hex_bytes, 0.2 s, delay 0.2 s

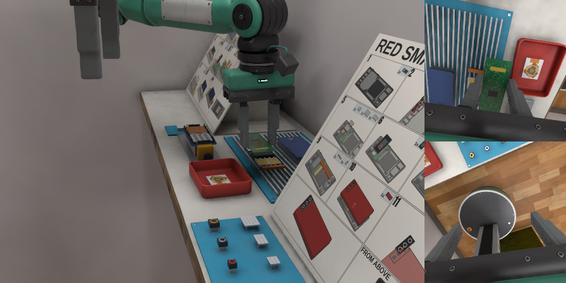R -125 99 575, 0 100 0, 2 0 -100, 110. L 79 284 828, 2 100 0, -98 2 -21, 38. Camera 356, 0 33 94, 100 0 0

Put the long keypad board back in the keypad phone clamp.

8008008008008008000005E691B7F1822810818AC7
